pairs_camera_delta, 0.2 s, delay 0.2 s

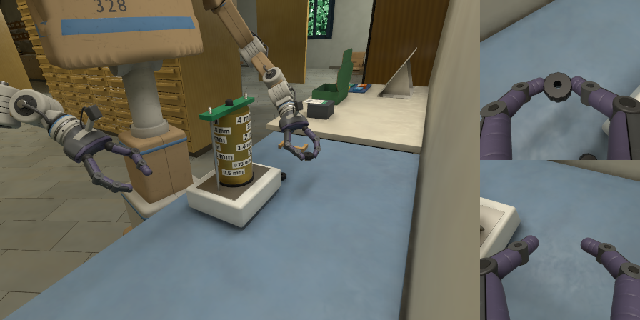R -210 36 525, 82 58 2, -29 44 -85, 46, tips 0 -32 146, 0 31 147. L 197 -16 768, 27 86 -43, -96 18 -23, 24, tips 0 18 145, 0 -22 146. Base. Camera 461, -6 -89 -44

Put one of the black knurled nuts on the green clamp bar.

R: position x=+0 y=+0 z=+0 | L: position x=+1 y=+0 z=+0 grip=-15 thumb thumb_x=+0 thumb_y=-27 thumb_z=-14 index index_x=+0 index_y=+41 index_z=-22 | base forward=-4 left=+0 turn_left=+2.2
